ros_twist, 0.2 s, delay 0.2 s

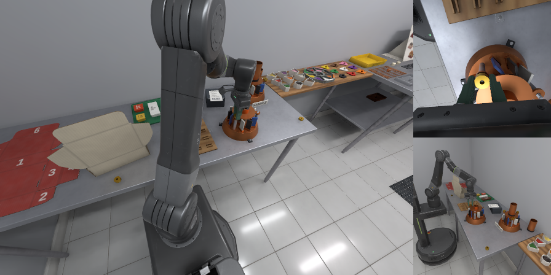R 347 -416 142, 0 0 -100, 98 -21 0, 26. Base. Head -26 49. Camera -99 -35 636, 58 -28 -76, -43 -90 0

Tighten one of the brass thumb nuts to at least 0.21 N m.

twist: {linear: {x: 0.000, y: 0.001, z: -0.001}, angular: {x: -0.03, y: 0.01, z: -2.23}}
gripper: {position: 0.024}
cmd_vel: {linear: {x: 0.000, y: 0.000}, angular: {z: 0.00}}
head: {pan: 0.00, tilt: 0.00}
